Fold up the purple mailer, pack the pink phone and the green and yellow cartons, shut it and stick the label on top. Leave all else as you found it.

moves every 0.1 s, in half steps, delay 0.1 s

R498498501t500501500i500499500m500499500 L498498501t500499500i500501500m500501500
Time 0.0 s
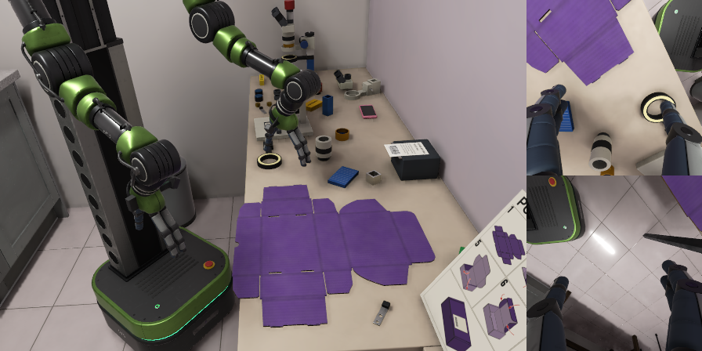C533 R426659434500600500577500436126t500425646i512574647m488574647e380571477 L503659522500600500423500564126t500575645i512426647m488426647e456569562

R518486488495506494500t500509500i500491500m500491500 L514486486495494494500t500491500i500509500m500509500
R549470468489516486500t500512500i500488500m500488500 L539470460487484487500t500488500i500512500m500512500
R577454449481524477500t500511499i500489499m500489499 L561452436481474480500t500489500i500511500m500511500
R589446442478530474500t500510499i500490499m500490499 L572446427477470478500t500489500i500511500m500511500
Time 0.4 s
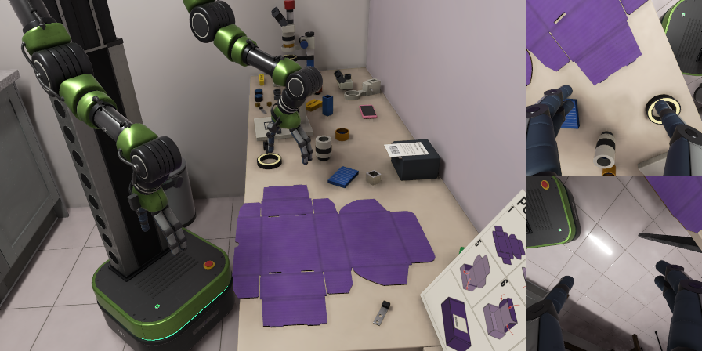C533 R430656430504600496573494432111t500435646i512563647m488563647e381570477 L507656518504600496420506560112t500565646i512436647m488436647e456568561

R589446445480532473500t500511500i500489500m500489500 L571444429477466478500t500489500i500511500m500511500
R584444448483534473500t500512500i500488500m500488500 L566444432476466481500t500489500i500511500m500511500
R578446456486534473500t500512500i500488500m500488500 L558444439476464484500t500489500i500511500m500511500
R573444460487536472500t500512500i500488500m500488500 L554444443474464485500t500489500i500511500m500511500
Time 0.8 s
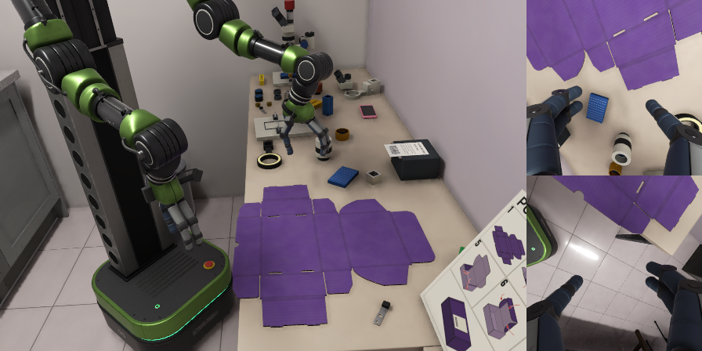C533 R446647421518597483557476421085t500448645i512550647m488550647e384568474 L520647506518597486412523542086t500552646i512449647m488449647e460566559

R570444465488538473500t500512500i500488500m500488500 L549446446476462486500t500489500i500511500m500511500
R565446469491538474500t500512500i500488500m500488500 L546448449475462489500t500489500i500511500m500511500
R562446472494538474500t500512500i500488500m500488500 L544448453475462492500t500489500i500512500m500512500
R558448476497538471500t500503500i500498500m500498500 L540448457474462493500t500488500i500512500m500512500
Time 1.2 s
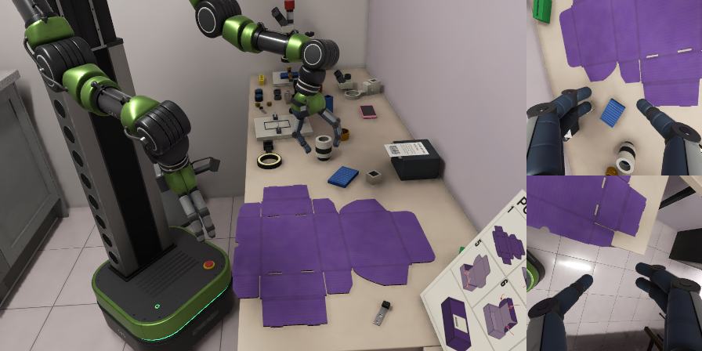C533 R458638414527592472534464413056t500463646i512536647m488536647e386566473 L529638496529593478407533518060t500539646i512462647m488462647e461565559

R555446478500538472500t500513497i500490498m500490498 L537446459475462495500t500492498i500506499m500506499
R551448484501538473500t500502500i500498500m500498500 L531448462475462498500t500497500i500503500m500503500
R548448486504538473500t500511498i500491499m500491499 L530448465474462500500t500493499i500506499m500506499
R546450490507538474500t500499501i500499501m500499501 L527448467476462502500t500485496i500512497m500512497
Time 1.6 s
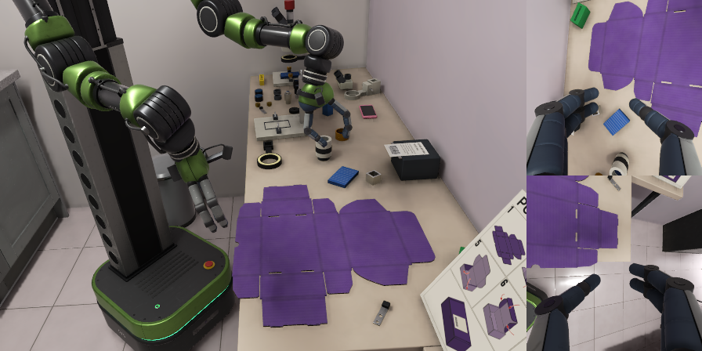C533 R468629410534587465508460409041t500471645i512529646m488529646e387566472 L535630489537588472407537492043t500530645i512470647m488470647e462564559

R543450493510538474500t500508498i500494499m500494499 L524450470474462503500t500496499i500504499m500504499
R540450495511538475500t500496502i500501501m500501501 L520450471474462506500t500505501i500497501m500497501
R539450497512536474500t500497501 L518452475472464507500
R536450499515536474500i500503501m500503501 L516450476474464509500
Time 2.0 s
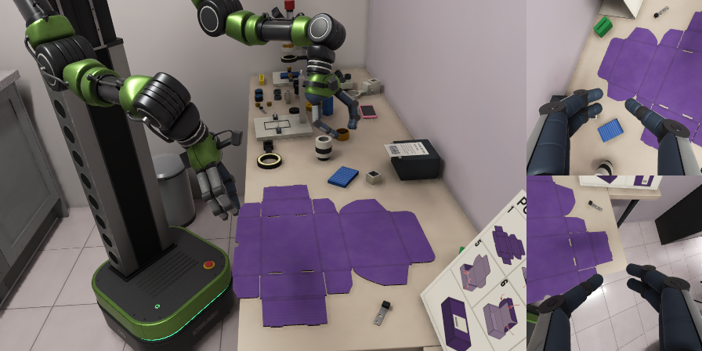C533 R476621409538584462481466408034t500474645i512526646m488526646e387566472 L540621483542585468411531466034t500526645i512475646m488475646e463564559

R534452503518534475500t500498500 L515450477475464510500
R532452504519534476500 L512450477475464513500
R532452507521534475500 L509450480473466514500
R530450509522532474500 L508450481472468516500
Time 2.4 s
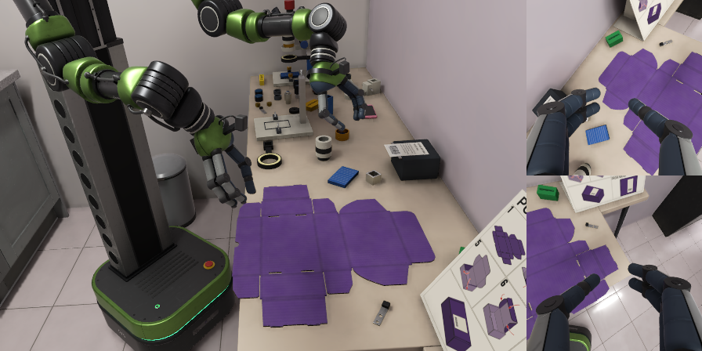C533 R482613409542582462459480411039t500471645i512528647m488528647e387566473 L543613479543583465419519444039t500529645i512473647m488473647e463564560

R530450511524532475500 L505450481473468517500
R529450513524530475500 L505450481471468519500
R522460511520524481500 L503460485479476515500
R511476507 L501476492486486509500
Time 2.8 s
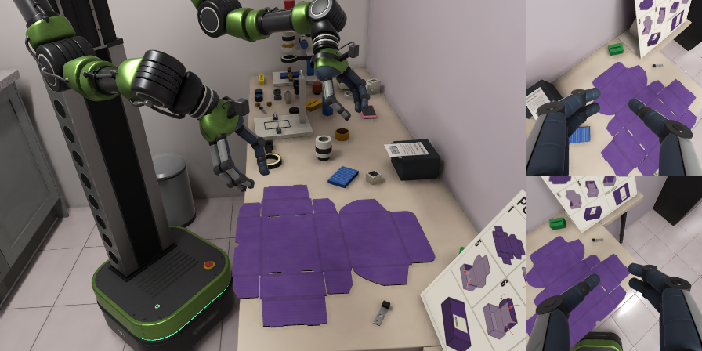C533 R488605410547581465441499419040t500471645i512528647m488528647e387566473 L544605475542581460431500428039t500529645i512473647m488473647e463565561

hold
R500496500
hold
hold
hold
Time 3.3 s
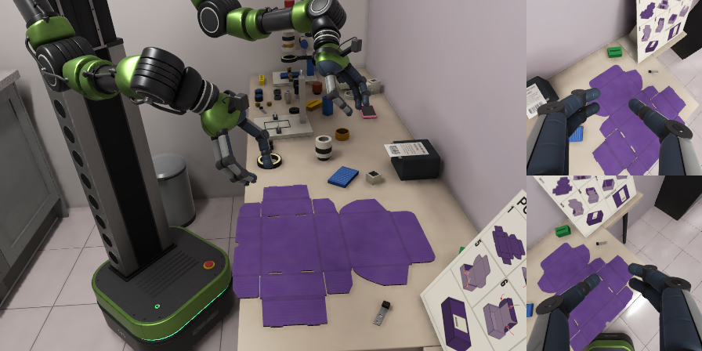C533 R489603411548581466438504421040t500471645i512528647m488528647e386566473 L544603474542581458433496425039t500529645i512473647m488473647e462565561

hold
R497496503 L497496503
L495496504
hold
R497498503
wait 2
B500499501
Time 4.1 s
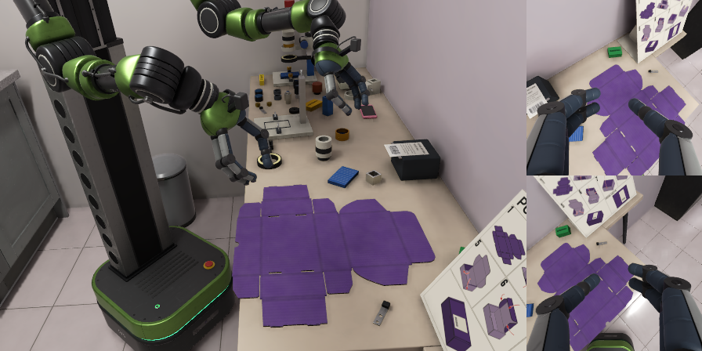C533 R489603411548581466438504421040t500471645i512528647m488528647e386566474 L544603474542581458433496426039t500529645i512473647m488473647e462565561

B502493506
B505481516
B509468527
B512457536
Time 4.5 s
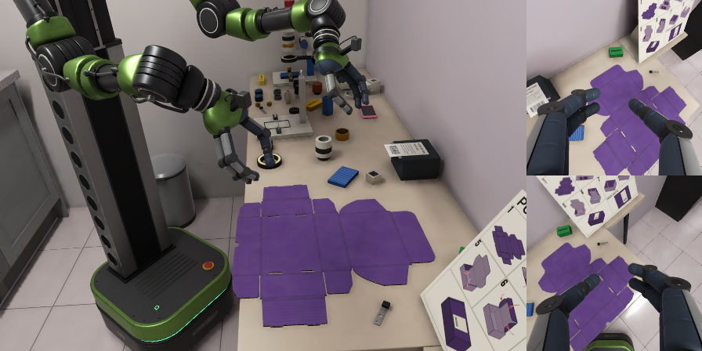C533 R491602411548581467440503420040t500471645i512528647m488528647e387566471 L545603476542581459435495424039t500529645i512473647m488473647e461565560

B514448543
B516441549
B518438553
B519438553
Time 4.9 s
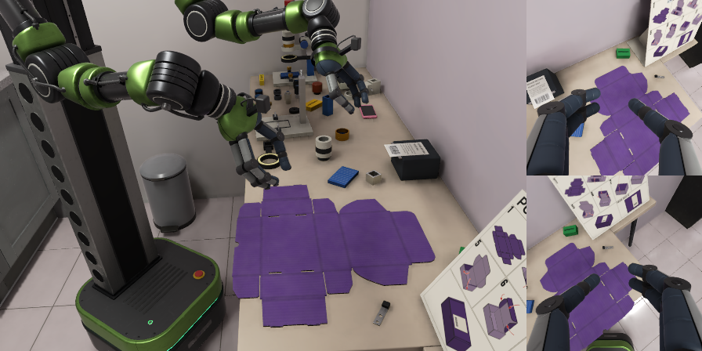C533 R499603406552581473450504414040t500471645i512528647m488528647e389566454 L545603477547581465444496417039t500529645i512473647m488473647e452565552

B518441551
B516446547
B514453541
B510463532
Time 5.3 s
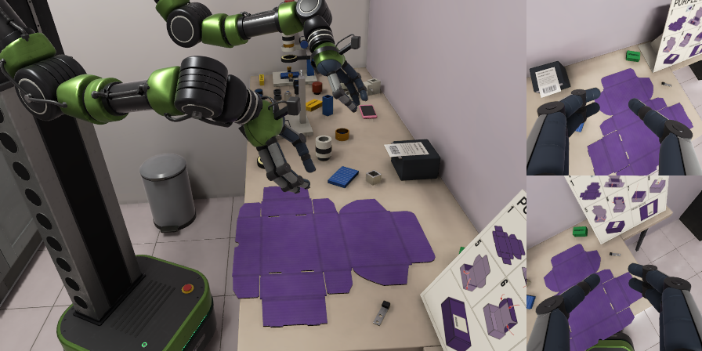C533 R511603403556581481463504407040t500471645i512528647m488528647e395566435 L546603480552581472457496410039t500529645i512473647m488473647e443565541

B507474522
B503487511
B500493507
B498488511
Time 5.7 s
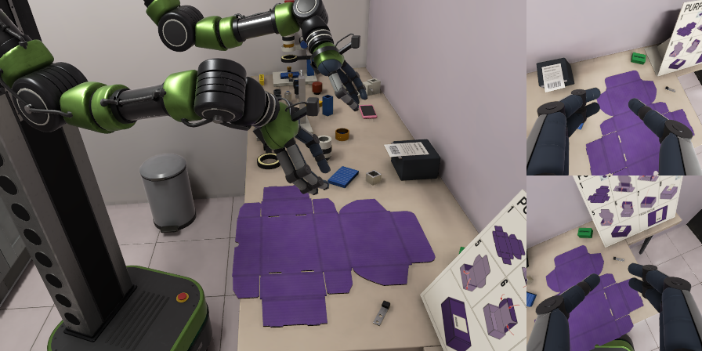C533 R517603402557581485470504405040t500471645i512528647m488528647e399567426 L546603481554581476464496407039t500529645i512473647m488473647e439566535

B497475522
B496462532
B495452540
B495443546
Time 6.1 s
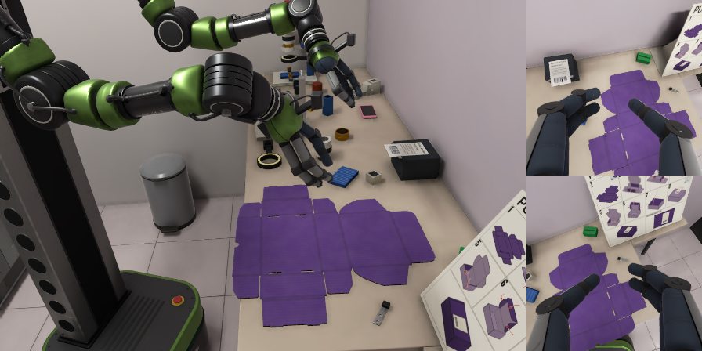C533 R519602407557581488475503403040t500471645i512528647m488528647e399567421 L544603487555581478469495405039t500529645i512473647m488473647e434565532

B495438551
B495437553
B496438553
B496441551
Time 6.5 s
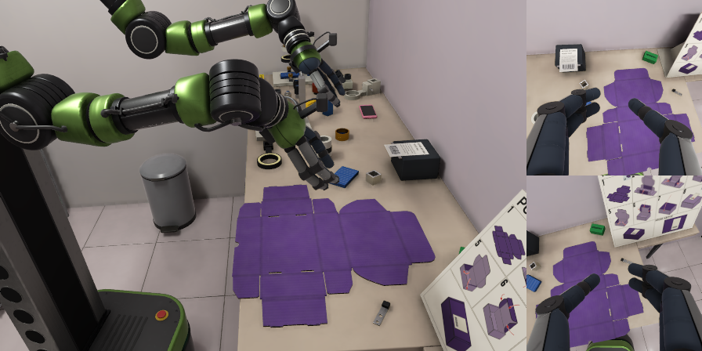C533 R521603406559581497489504401040t500471645i512528647m488528647e401566406 L534602489557581487482496402039t500529645i512473647m488473647e419565520

B496447546
B496455539
B497465530
B497476521
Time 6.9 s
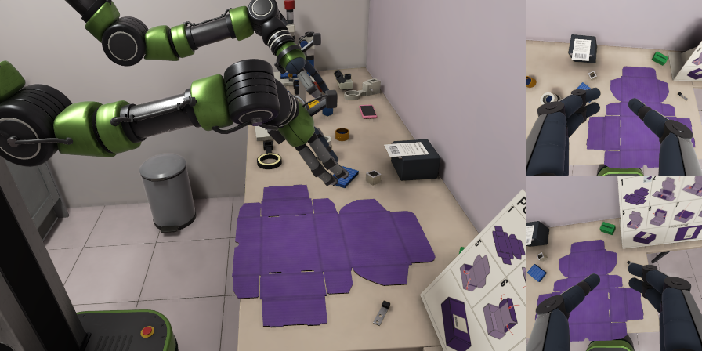C533 R524603409558581505502504400040t500471645i512528647m488528647e405566393 L526603493559581494496496400039t500529645i512473647m488473647e408565509

B498489510
hold
hold
hold
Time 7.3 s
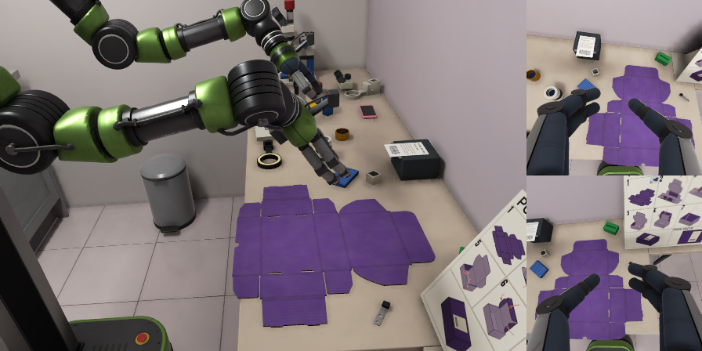C533 R524603410558581507506504400040t500471645i512528647m488528647e406566389 L523603494559581497500496400039t500529645i512473647m488473647e405565505

hold
hold
hold
R497502497 L497502497
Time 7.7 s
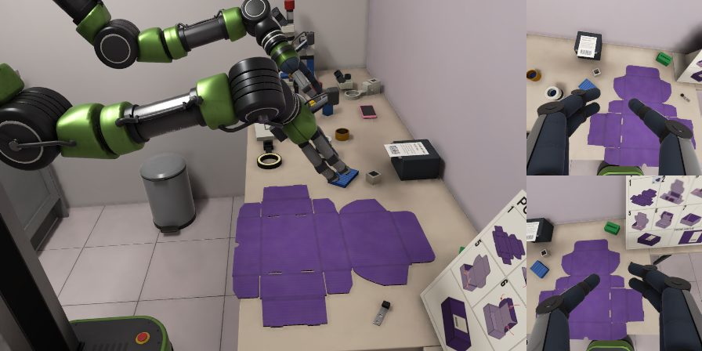C533 R525603411558581506506504400040t500471645i512528647m488528647e406566389 L524603495559581496500496400039t500529645i512473647m488473647e405565505

R498510501e506508501 L498510501e506508501
R498522504e506522501 L498524504e506522501
R497536503e506538501 L497536503e506538501
R498546501e504546499 L498548501e504546499
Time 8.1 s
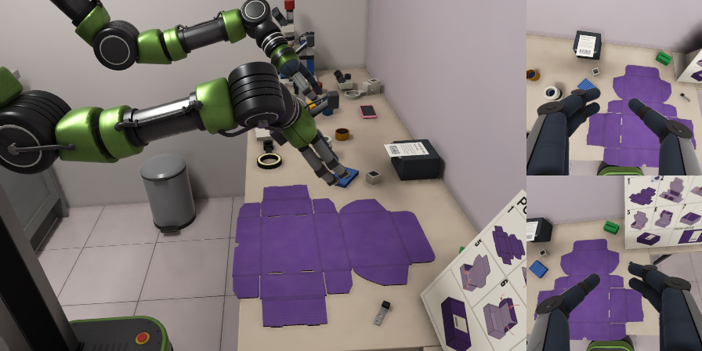C533 R524604410558581507506504400040t500471645i512528647m488528647e406568389 L524605495559581497500496400039t500529645i512473647m488473647e405567505

R499558498e503550500 L499558498e503550500
R497562497e503552500 L497562497e503552500
R497562500e503552500 L496560498e503552500
R497556500e503552500 L497556500e503552500
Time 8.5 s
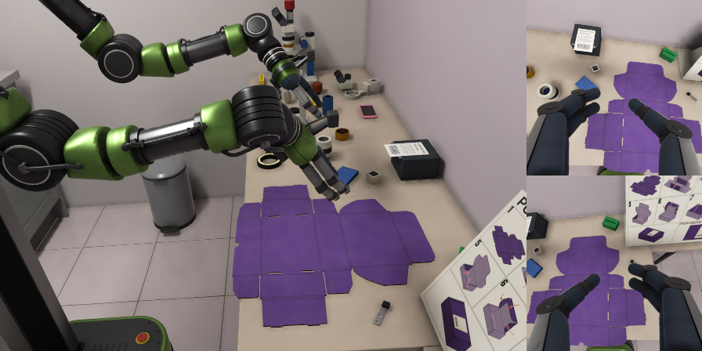C533 R525614410558581507506504400040t500471645i512528647m488528647e406576389 L524614495559581497500496400039t500529645i512473647m488473647e405575505

R496554501e506552501 L497552500e506552501
R497552500e504552499 L498552501e506552501
R497554500e504552499 L497552500e506552501
R497554500e506552501 L497554500e506552501
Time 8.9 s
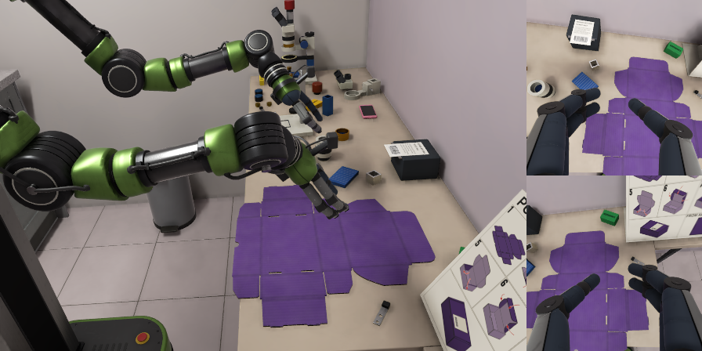C533 R524624410558581507506504400040t500471645i512528647m488528647e406586389 L524624495559581496500496400039t500529645i512473647m488473647e405585505

R497550500e506552501 L497552500e506552501
R497550500e506552501 L497552500e506552501
R497552500e506552501 L497552500e506552501
R497552500e506552501 L497552500e506552501
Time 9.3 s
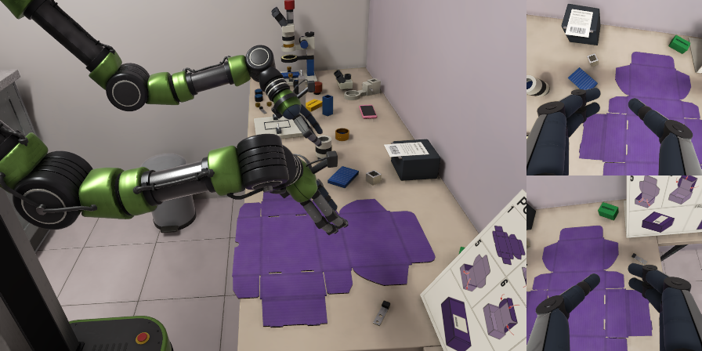C533 R524633410558581507506504400040t500471645i512528647m488528647e406595389 L524633495559581496500496400039t500529645i512473647m488473647e405594505

R497552500e506552501 L497552500e506552501
R497554500e506552501 L497554500e506552501
R498554501e506552501 L497554500e506552501
R498552501e506552501 L497552500e506552501
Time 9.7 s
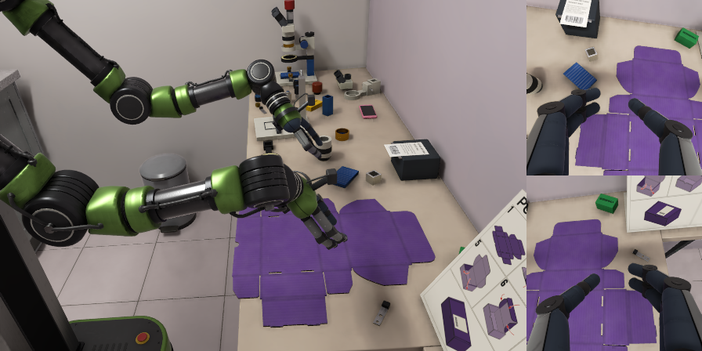C533 R524642410558581507506504400040t500471645i512528647m488528647e406605389 L523642495559581496500496400039t500529645i512473647m488473647e405603505

R498552501e506552501 L498552501e506552501
R499554498e504552499 L498552501e506552501
R499550498e504552499 L498550501e506552501
R499542498e504552499 L497542500e506552501
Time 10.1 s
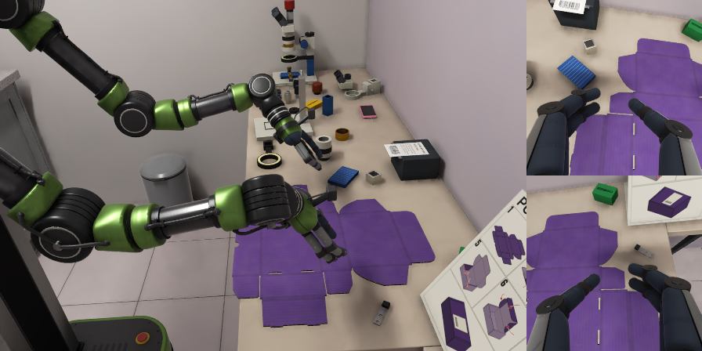C533 R524652411558581507506504400040t500471645i512528647m488528647e406614389 L524652495559581497500496400039t500529645i512473647m488473647e405613505

R497528500e506540501 L499528498e504540499
R497514500 L499514498
hold
L497500500
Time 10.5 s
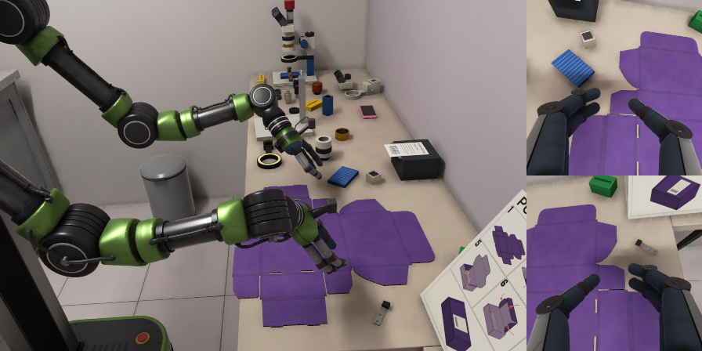C533 R524658410558581507506504400040t500471645i512528647m488528647e406622389 L524658495559581497500496400039t500529645i512473647m488473647e405620505

hold
hold
hold
hold
R498544494500502500500 L499544493500502500500
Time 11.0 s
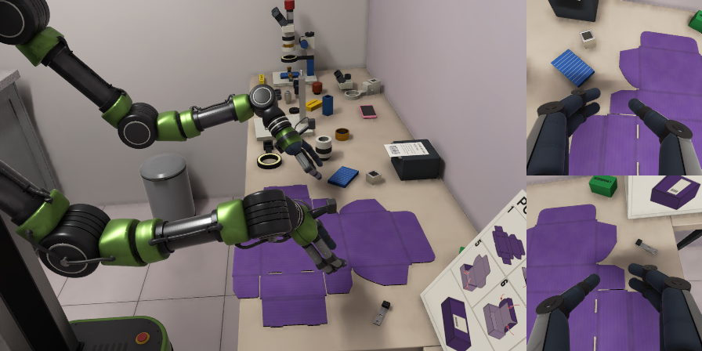C533 R524658410558581507506504400040t500471645i512528647m488528647e406622389 L524658495559581497500496400039t500529645i512473647m488473647e405620505

R498588488502504499500 L500588487500504500500
R494620489 L499618486
R489612493 L493610488
R472574500 L474572490
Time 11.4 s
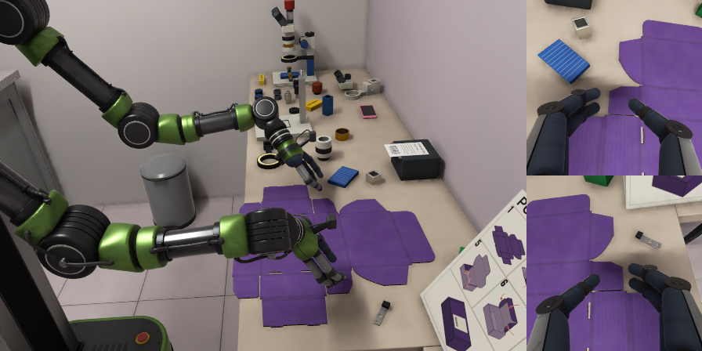C533 R525669409558581506505504400040t500471645i512528647m488528647e406622389 L524669493558581496498496400039t500529645i512473647m488473647e405620505

R451536504 L452536493
R431508505 L431508495
R417506503 L417504496
R413506502 L411504499
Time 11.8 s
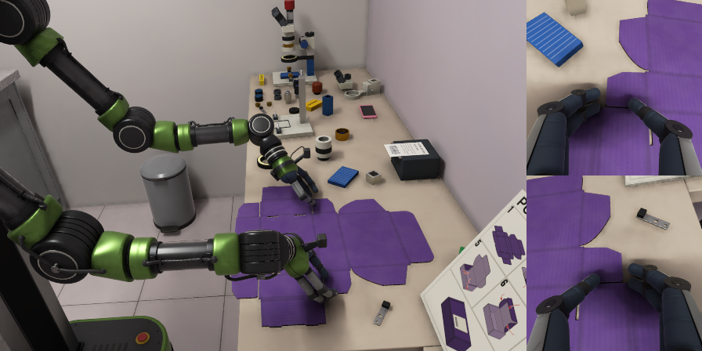C533 R519678409559580506504504400039t500471645i512528647m488527646e400625389 L518678492559581496498496400039t500529645i512473647m488473646e400624504

R413506502 L412504500
R423506501 L422504500
R438504500 L438502500
R469494500 L470492501
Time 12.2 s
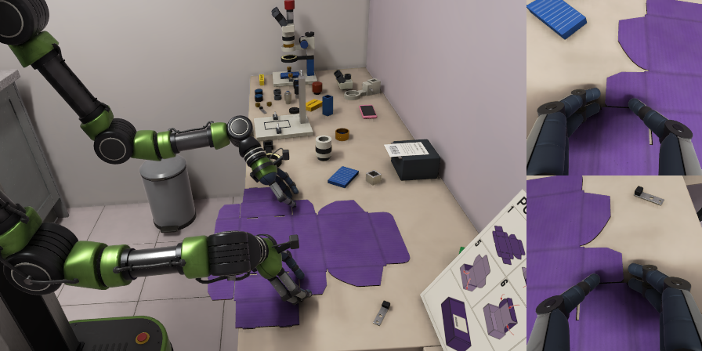C533 R505678409559580506504504400039t500471645i512528647m488527646e386632389 L504678492559581496498496400039t500529645i512473647m488473646e385631503

R497482497m500502501 L498478504
R516458494 L518456506
R522440492m500501500 L522440508
R513448494m500499500 L512448505
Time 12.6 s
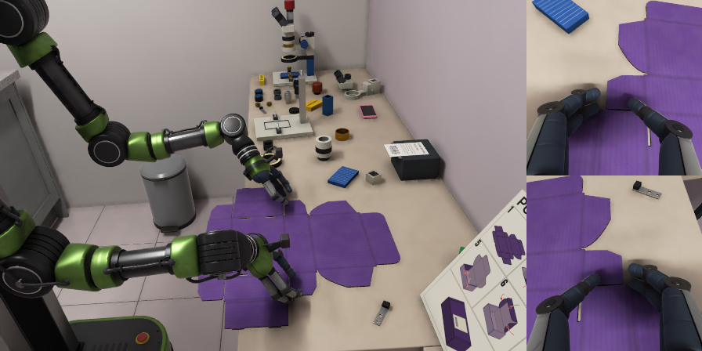C533 R502676409559581506504504400040t500471645i512528647m488528647e384633389 L502676492559581496498496400039t500529645i512473647m488472647e383632503

R505470496
L498488501
R499496498
hold
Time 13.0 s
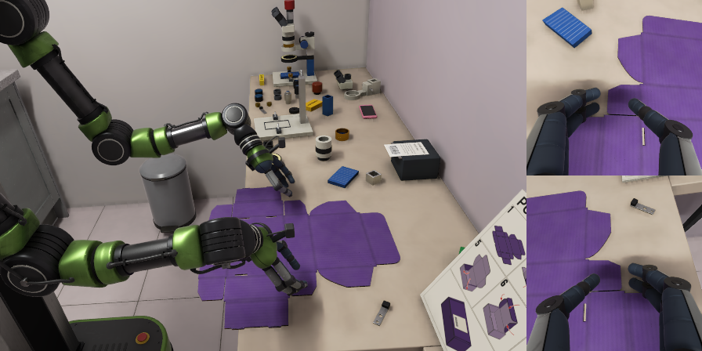C533 R504669408559581506504504400040t500471645i512528647m488528647e386632389 L503669493559581495498496400039t500529645i512473647m488472647e385631504

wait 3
R498498501 L498498501
hold
hold
R459500526497502505500t500493500i500507500m500507500 L503498503488506505500t500503500i500497500m500497500
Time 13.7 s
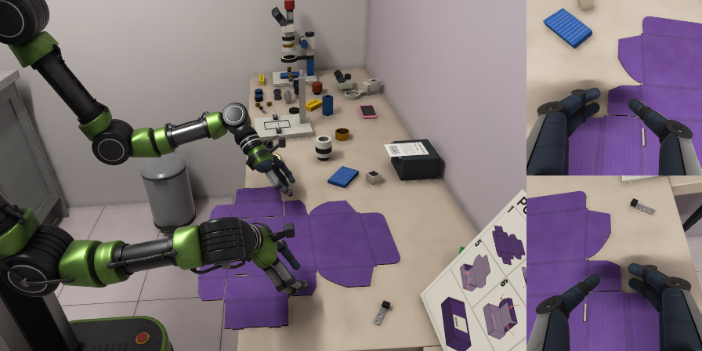C533 R504669408559581506504504400040t500471645i512528647m488528647e386632389 L503669493559581495498496400039t500529645i512473647m488472647e385631504

R417502550493504511500 L504498505475510510500
R385504571490504513500 L506496508465514514500m500498500
R378502575490506513500t500498500 L504496507462514516500
R376502576491506515500 L505494509462514516500
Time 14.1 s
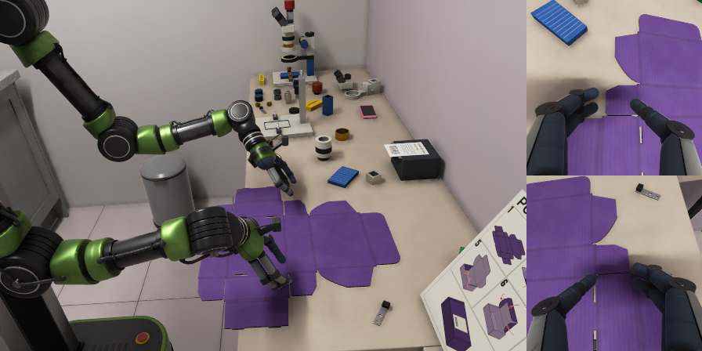C533 R494670415555584503503502400052t500465645i512534647m488533647e378634391 L504669493554582484494485401044t500531645i512470647m488470647e389629506

R377502573491506515500 L506494508463514515500
R377502573491504515500 L506496508465514514500
R381504572491504515500 L505496506467514514500
R390508568493504514500 L504498505472512513500
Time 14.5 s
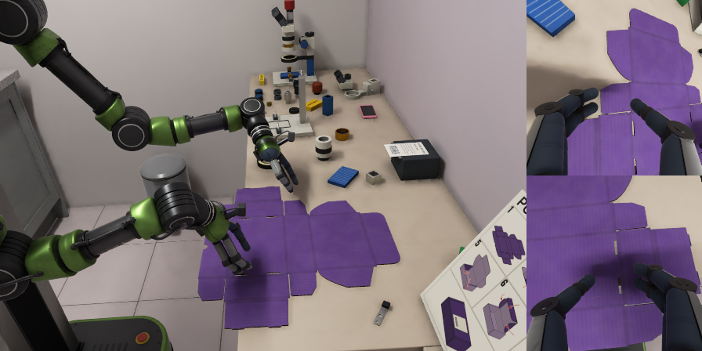C533 R473670427548588496499496400053t500465645i512534647m488534647e364637392 L505669494545581462488463408045t500531645i512470647m488470647e398624511

R405516561495504512500 L503502503475510510500
R429532549496502508500 L503514500479508509500
R452546537 L502524499481508508500
R474550522 L500526497
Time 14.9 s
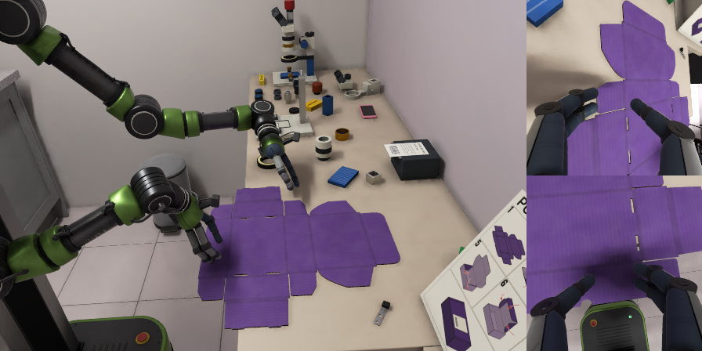C533 R456673438542591491497492400053t500465645i512534647m488534647e355637390 L506669495537576447486448416045t500532645i512470647m488470647e407618516

R489542509 L499522496
R497534503 L498516494
R499528498 L498512491
R499520498 L497508484
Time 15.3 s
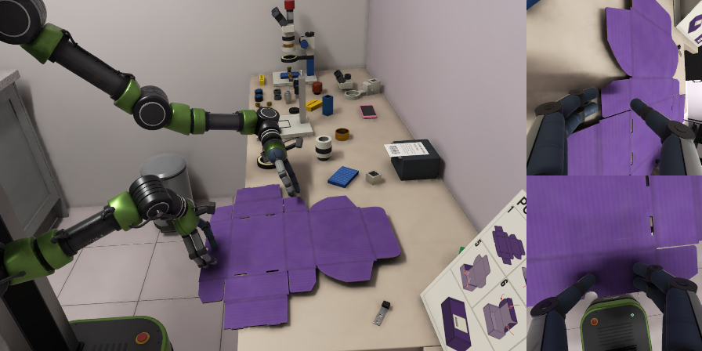C533 R453680441541591491497492400052t500465645i512534647m488534647e353637389 L506673494533574442485443419045t500532645i512470647m488470647e412613518

L497504474
L499500467
R499498498 L498498466
R499484498 L498498476
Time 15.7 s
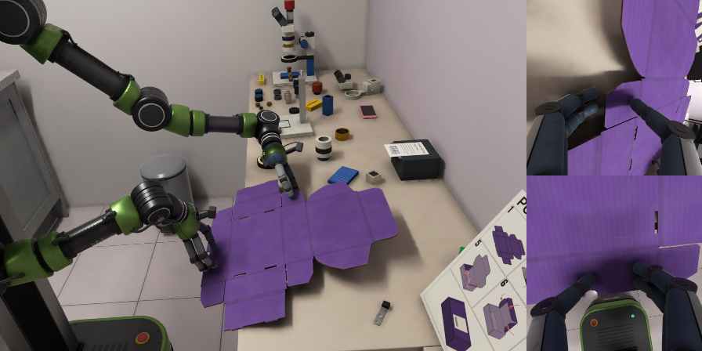C533 R453683441541591491498492400052t500465645i512534647m488534647e353637389 L506675491533574442485443419045t500532645i512470647m488470647e411614516

R502468499
R510454500t500499501
R524452501t500495501i500504500m500504500
R546462499501500502500t500487500i500512500m500512500
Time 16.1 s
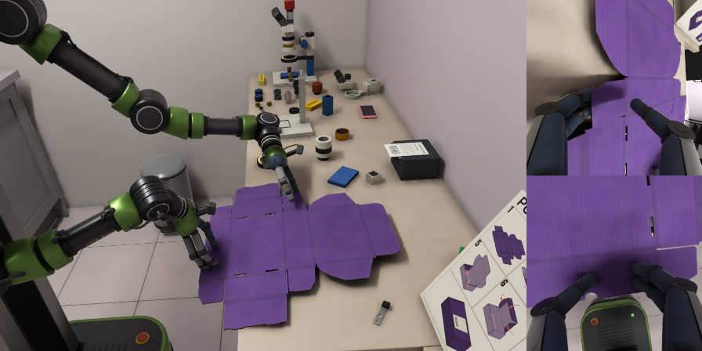C533 R454679441541591492498492400053t500464645i512534647m488534647e354637389 L506675488533574442485443419045t500532645i512469647m488470647e411615515

R566476498t500480500i500520500m500520500
R591490495503500503500i500517500
R611498494504498505500m500511499
R620500494t500497499
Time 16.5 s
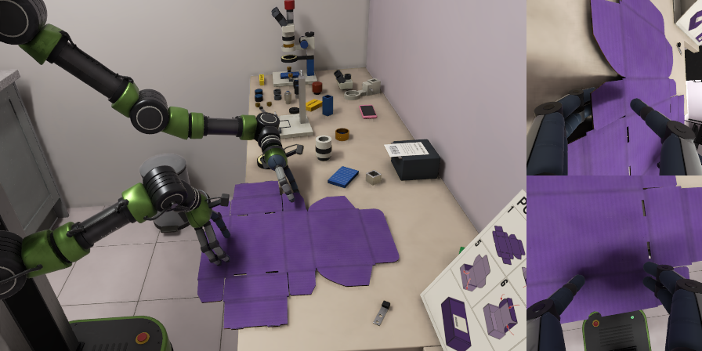C533 R464674441540591492498492400088t500447646i512551647m488551647e363637393 L506675488533574442485443419045t500532645i512469647m488470647e411615515

R616504495505498503500
R593514496
R567526496
R537534498
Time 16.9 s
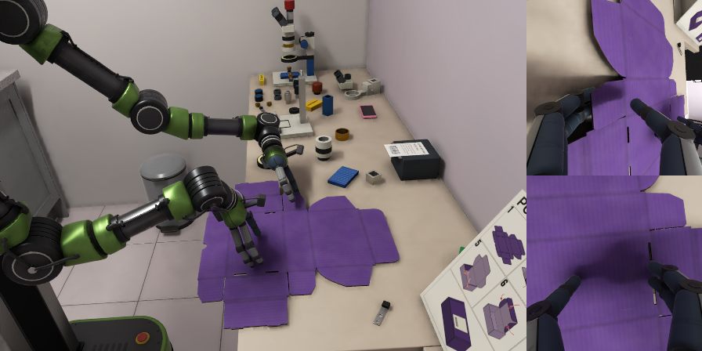C533 R483675440538593495499495400095t500444645i512555647m488556647e380633398 L506675488533574442485443419045t500532645i512469647m488470647e411615515

R517536499 Li500501500
R503528497
L499498498
Rt500499501m500499501 Li500503499
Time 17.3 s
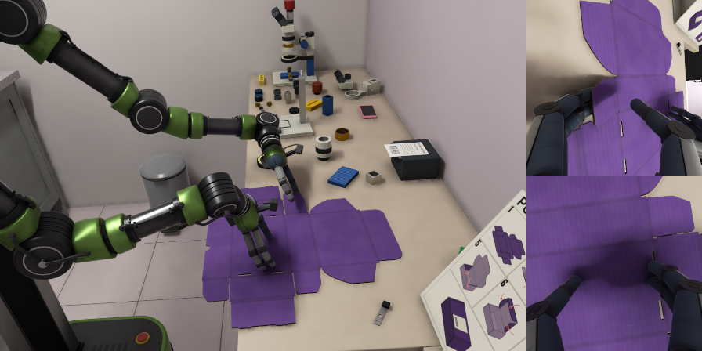C533 R488679440538592496499496400095t500444645i512555647m488557646e385631399 L506674488534574442485443419046t500532645i512468647m488470647e411615515

hold
Li500503499
Rm500498502
Li500503500
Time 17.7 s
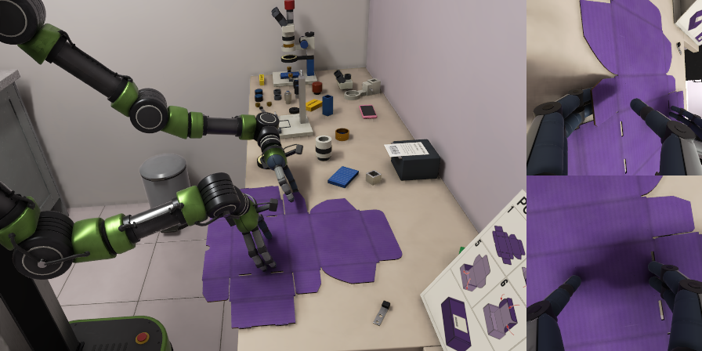C533 R488678440538592496499496400095t500444645i512555647m488556646e385631399 L506675488534574442485443419045t500532645i512469646m488470647e411614515

Rt500499501
R497526497m500498502 L503500497
hold
hold
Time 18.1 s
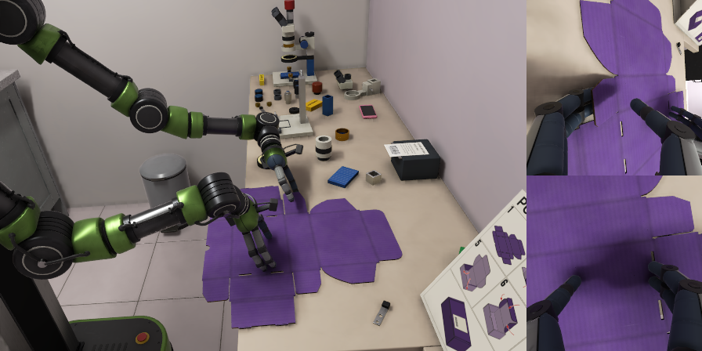C533 R488678440538592496499496400095t500444646i512555647m488556646e385631399 L506674488534574442485443419045t500532645i512469647m488470647e411614515

hold
Rm500497501 L509488492508500509500t500496500i500502500m500504500
L516478484517502517500i500501500m500505500
Rt500498500 L519464466522500518500t500495500m500505500
L513462450526498512500t500495500m500505500
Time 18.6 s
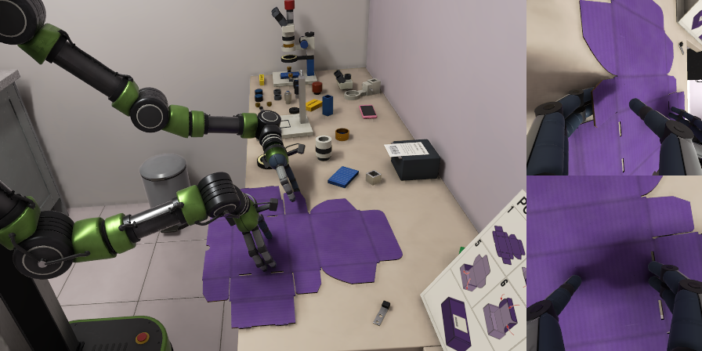C533 R489678440538592496499496400095t500444646i512555647m488556646e385631399 L507673487530577444487445417041t500529645i512469647m488472647e413613514

L506468435524494507500t500499500m500501500
Rm500497502 L504478427521494503500t500498499i500504499m500503499
L503496422518494500500t500494498i500507498m500506498
L504514424516496500500t500489497i500510498m500510498
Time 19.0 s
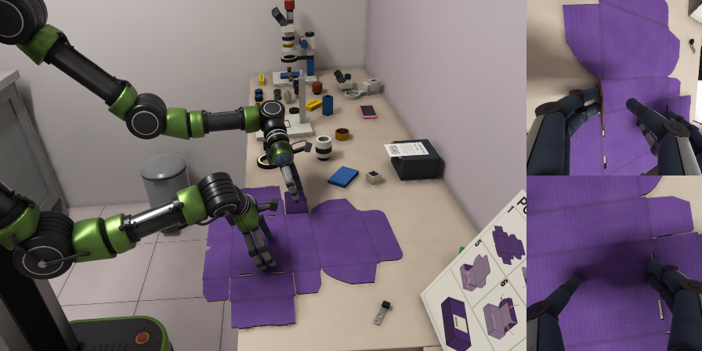C533 R489678440538592496499496400095t500444646i512555647m488556646e385631399 L509668478527586457492457410036t500525645i512471647m488474647e411616507

Rt500498500 L504532429514496499500t500493498i500506499m500508498
Rm500496501 L503544441513496500500t500499500i500501500m500504499
L501536460t500507503i500499502m500497502
L500518484t500508503i500498502m500494502
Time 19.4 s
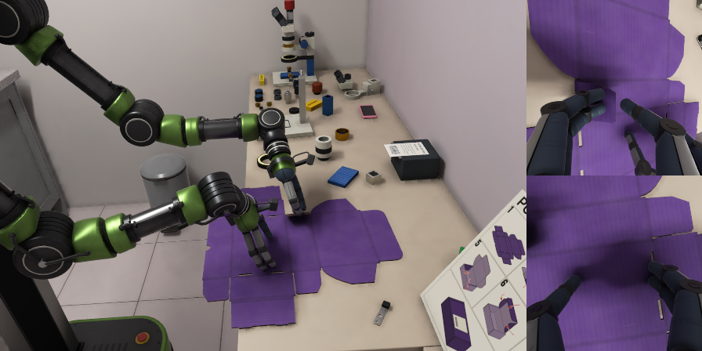C533 R489678440538592496499496400095t500443646i512555647m488556647e385631399 L509672466528590465494465406020t500517643i512478645m488481645e410617501

L502486512495500504500m500494502
Rt500499500 L500464534494502508500m500495501
L503458547506498511500
L502470550524494514500t500496500i500505500m500504500
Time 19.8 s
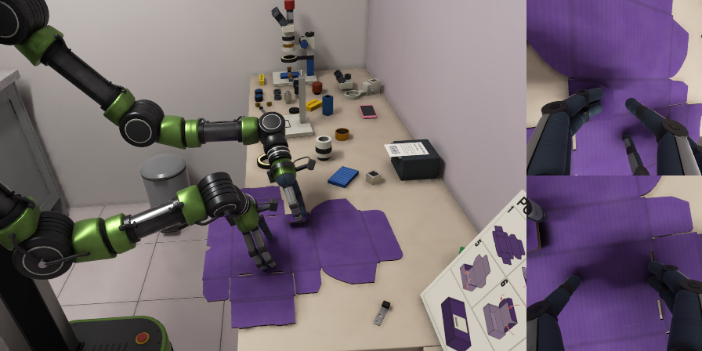C533 R489678440538592496499496400095t500443645i512555647m488555647e385631399 L509672466526590465495465406032t500525646i512476647m488476647e410616501

L503490544537492516500t500497499i500503499m500503499
L505504540538492518500t500494498i500505498m500507498
L503512539531494519500t500493498i500505498m500507498
Rt500499500 L502512537520496517500i500505499m500506499
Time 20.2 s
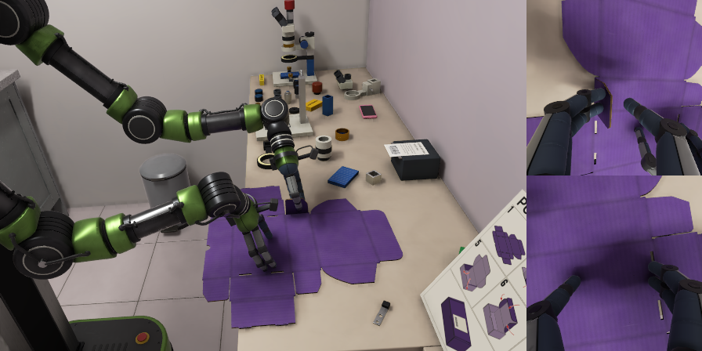C533 R489678440538592496499496400095t500443645i512555647m488556646e385631399 L509668474519596481501480402025t500521645i512480646m488478646e413614501

L502506527510498512500t500497501i500505501m500505501
L500504513504500507500t500499502i500502502m500502502
L501500504t500499502i500502501m500503501
Lt500497501i500504500m500505500
